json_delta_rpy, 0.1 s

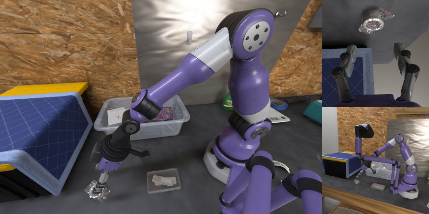R 279 314 82, 31 46 -83, -80 60 4, 58. Camera 53 329 424, 49 -66 -57, -80 -60 0

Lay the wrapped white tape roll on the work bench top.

{"arm": {"position": {"x": -3.1, "y": -3.6, "z": 5.6}, "rotation": {"roll": -0.7, "pitch": 0.6, "yaw": 0.0}}}
